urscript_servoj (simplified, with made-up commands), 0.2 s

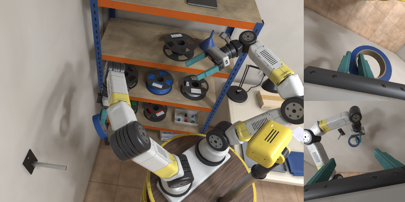R joints -5 -30 -17 114 48 86 113, 324 -88 246, 27 87 -41, 88 -39 -27, 110. L joints 66 25 87 103 130 -100 -90, 465 304 12, -15 39 -91, -85 41 32, 22. Camera -96 583 945, 43 -46 -78, -62 -77 11
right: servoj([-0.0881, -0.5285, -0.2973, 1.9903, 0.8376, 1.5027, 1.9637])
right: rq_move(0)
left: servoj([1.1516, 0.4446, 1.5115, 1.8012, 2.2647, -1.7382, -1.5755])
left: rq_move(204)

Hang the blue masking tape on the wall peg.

right: servoj([-0.0877, -0.5288, -0.2970, 1.9907, 0.8376, 1.5014, 1.9637])
left: servoj([1.3337, 0.3940, 1.6048, 1.9206, 2.1846, -1.7147, -1.7116])
left: rq_move(255)
